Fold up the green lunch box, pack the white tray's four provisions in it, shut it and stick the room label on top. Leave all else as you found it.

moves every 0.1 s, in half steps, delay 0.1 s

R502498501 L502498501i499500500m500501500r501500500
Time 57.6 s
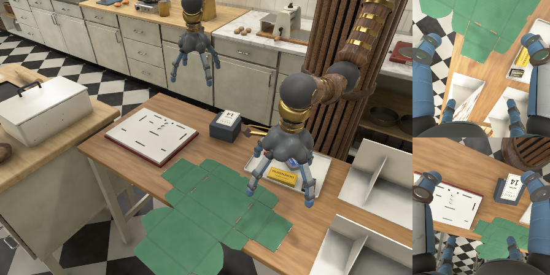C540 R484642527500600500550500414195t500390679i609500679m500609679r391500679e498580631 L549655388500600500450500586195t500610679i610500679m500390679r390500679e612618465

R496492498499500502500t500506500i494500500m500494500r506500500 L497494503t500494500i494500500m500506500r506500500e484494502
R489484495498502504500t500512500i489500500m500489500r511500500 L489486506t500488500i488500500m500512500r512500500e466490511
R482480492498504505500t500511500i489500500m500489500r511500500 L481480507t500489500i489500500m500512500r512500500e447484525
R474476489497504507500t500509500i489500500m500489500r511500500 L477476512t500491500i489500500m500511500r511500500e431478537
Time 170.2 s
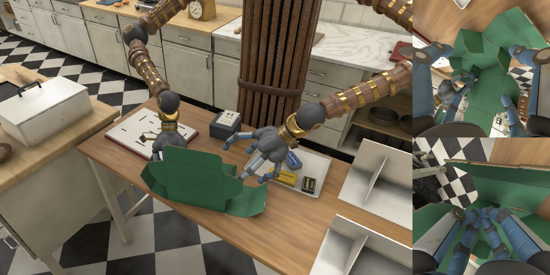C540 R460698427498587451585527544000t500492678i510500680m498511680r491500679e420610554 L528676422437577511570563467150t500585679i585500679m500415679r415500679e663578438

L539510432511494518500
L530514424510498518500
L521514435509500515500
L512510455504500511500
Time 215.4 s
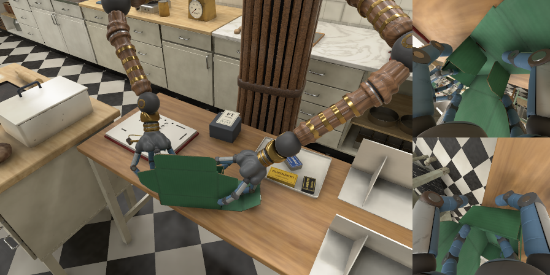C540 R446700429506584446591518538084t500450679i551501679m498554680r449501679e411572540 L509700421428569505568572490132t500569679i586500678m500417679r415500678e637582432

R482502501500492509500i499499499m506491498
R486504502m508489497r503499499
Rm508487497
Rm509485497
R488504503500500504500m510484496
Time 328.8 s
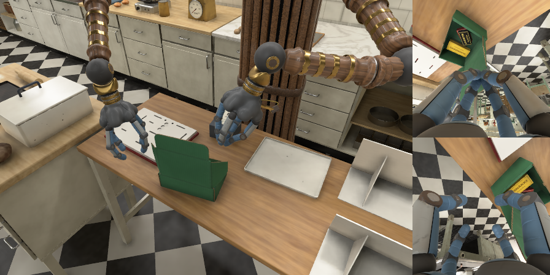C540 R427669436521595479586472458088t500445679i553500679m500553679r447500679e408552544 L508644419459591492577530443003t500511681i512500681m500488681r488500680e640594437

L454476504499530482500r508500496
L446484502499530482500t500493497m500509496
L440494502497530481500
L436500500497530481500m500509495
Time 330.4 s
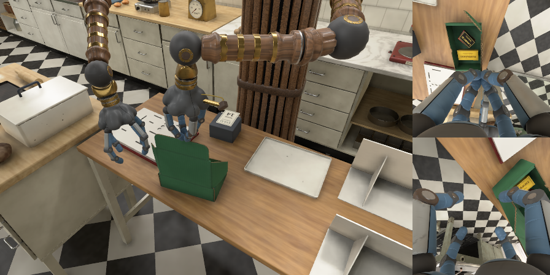C540 R427669436520596481587473458102t500439679i561500679m500561679r439500679e408552543 L479640420492600504540507409003t500511680i511500681m499489681r488500680e589571433

L502500501t500495497
Li493499495r506501496
Lm498507496
Li493499496
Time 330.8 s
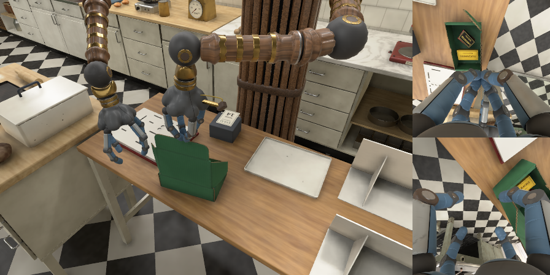C540 R426669436521596481587473458102t500439679i561500679m500561679r439500679e409553542 L478640420492600504541507409003t500511679i511500681m499488680r489500680e588571433

L504504502
L504516502t500496498
L505522504
L508516512497500501500
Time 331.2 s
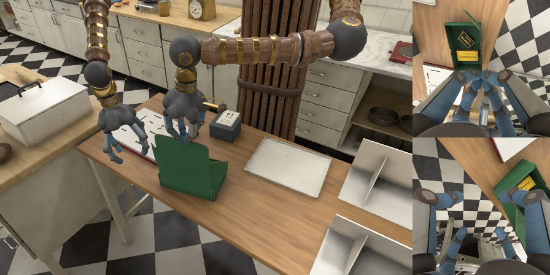C540 R426669436520596481587473458102t500439679i561500679m500561679r439500679e408553542 L479643420492600504541507409002t500511679i510500680m499489680r488500679e588572434

L511514518495500502500t500494496i491499495m501510495r509501495
L512518523492500503500t500493496i490499494m501511494r511501494
R502498501 L511522520492500503500t500493497i491499495m501511495r510501495
L510526518492500503500i490499495e507510499
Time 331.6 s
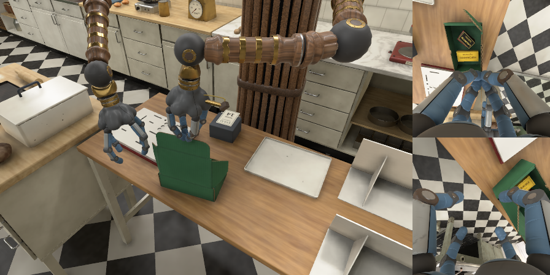C540 R426669436520596481587473458102t500439679i561500679m500561679r439500679e409553542 L480643423490599499540503409001t500510678i509500679m498489679r489499679e591574433

L510528518493500501500m502511495e509510500
L510532518495500502500i490500495e506514501
L508534517495500502500
L508534517492500503500t500493497i488500494m502512494r511501495
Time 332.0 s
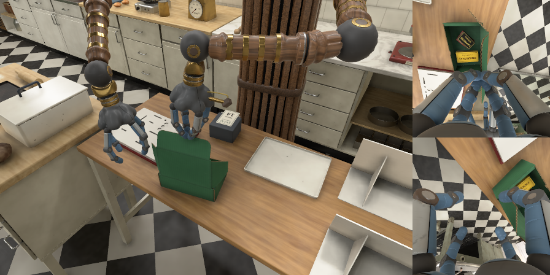C540 R426669436520596481587473458102t500439679i561500679m500561679r439500679e409553542 L481645427488599493540498408000t500509679i509500680m498489680r489500679e594574432

L510524518492500503500
L511512520492500503500i488500494
L509506519494500504500
hold
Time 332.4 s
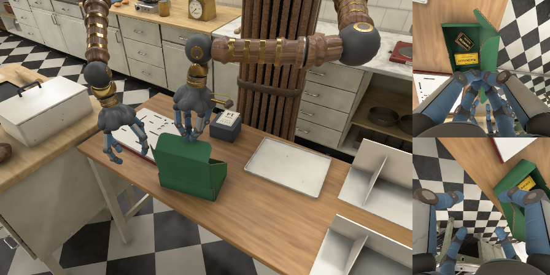C540 R426669436520596481587473458102t500439679i561500679m500561679r439500679e409553542 L483649430486598487540493409001t500510680i509500680m499489680r489500680e597575432

L505504504m501512494
Lt500491496i487500493m501513493r512500494
Lt500492496i489500494m501512494r511500494
hold
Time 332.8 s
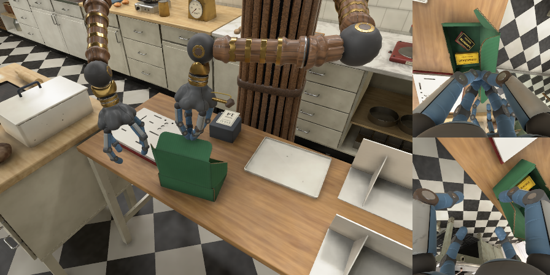C540 R426669436520596481587473458102t500439679i561500679m500561679r439500679e409553542 L483649431485598486540493409001t500509680i509500680m499489681r489500680e598576432

hold
L508516512495498502500
L511528525488498503500
L513540525489500504500
L511548520i488500494m501513493r512501494
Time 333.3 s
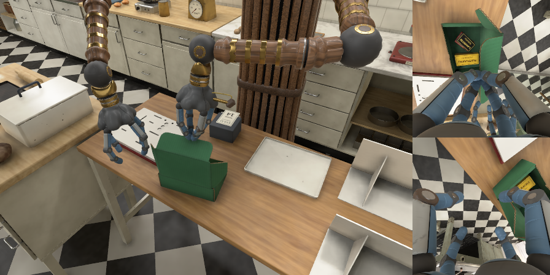C540 R426669436520596481587473458102t500439679i561500679m500561679r439500679e409553542 L484652433484597481541489409001t500509680i509500680m499489681r489499680e598577432

L508556512t500491495i486500492m501515492r513501493
L504556506i484501491m500516491r514501492e494526508
L503552499t500490494i483501490m500517490r515501491
L500538496
